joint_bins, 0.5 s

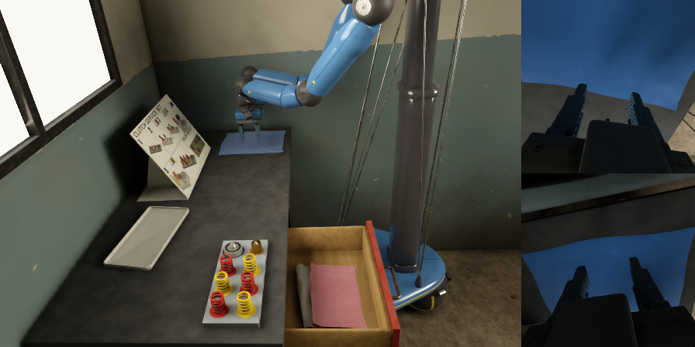R joints 10 15 89 0 -104 80, 518 -290 860, 0 0 -100, -100 0 0, 56. L joints -36 32 61 0 -94 -54, 521 -107 862, 0 0 -100, -100 0 0, 56. Torso joints 725. Base. Camera 283 1466 1545, 12 -87 -48, -99 -8 -9

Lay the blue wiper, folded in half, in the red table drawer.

128 128 120 128 136 128 153 128 130 116 128 138 128 153 128 128 128 128
